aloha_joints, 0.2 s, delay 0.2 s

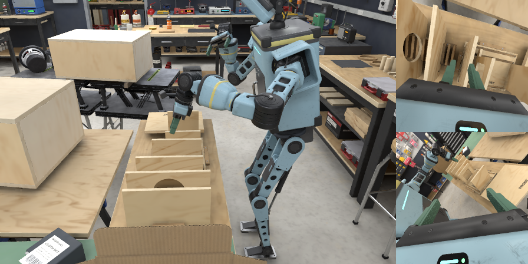R joints 33 32 31 139 111 -102 -162, 293 -244 1215, 28 88 -38, 78 -44 -45, 110. L joints 78 66 -61 107 -110 84 40, 498 383 1047, 34 1 -94, 4 -100 0, 30. Torso joints 503. Base. Camera 399 1465 1606, 0 -88 -47, -100 0 0
[1.354, 1.148, -1.067, 1.865, -1.915, 1.470, 0.694, 0.27, 0.575, 0.551, 0.534, 2.420, 1.934, -1.783, -2.820, 1.00, 0.503, 0.000, 0.000, 0.000]

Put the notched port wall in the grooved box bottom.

[1.355, 1.217, -1.071, 1.649, -1.834, 1.396, 0.428, 0.27, 0.572, 0.549, 0.533, 2.419, 1.932, -1.785, -2.823, 1.00, 0.504, 0.000, 0.000, 0.000]
